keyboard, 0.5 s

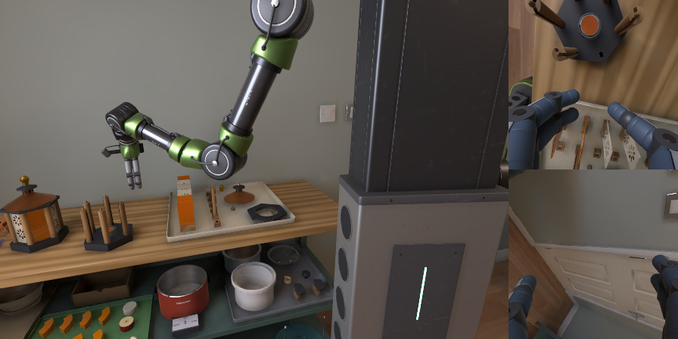R 551 240 1068, 9 54 84, 6 -84 53, 126, tips 0 -75 146, 12 74 147, -12 74 147. L -418 302 902, 1 100 -2, -38 2 93, 32, tips 0 25 146, 12 -24 147, -12 -24 147. Base. Camera 487, -1 29 96, 100 3 0

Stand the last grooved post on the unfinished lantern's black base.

L> d133 f5 w41 i1 e1 j1 x1
